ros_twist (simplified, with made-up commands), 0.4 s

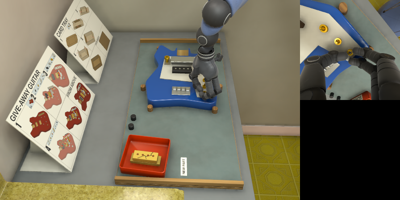R 671 -206 61, -1 0 -100, -80 60 1, 5, tips 0 -17 159, 15 15 161, -15 7 158. Base. Camera 490 762 911, 29 -68 -67, -93 -35 -5

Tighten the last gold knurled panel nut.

twist: {linear: {x: 0.003, y: -0.003, z: 0.000}, angular: {x: -0.01, y: 0.00, z: -0.58}}
gripper: {position: 0.009}
thumb: {thumb_x: 0.000, thumb_y: -0.020, thumb_z: 0.008}
index: {index_x: 0.000, index_y: 0.024, index_z: 0.008}
middle: {middle_x: 0.000, middle_y: 0.008, middle_z: 0.000}
cmd_vel: {linear: {x: 0.000, y: 0.000}, angular: {z: 0.000}}
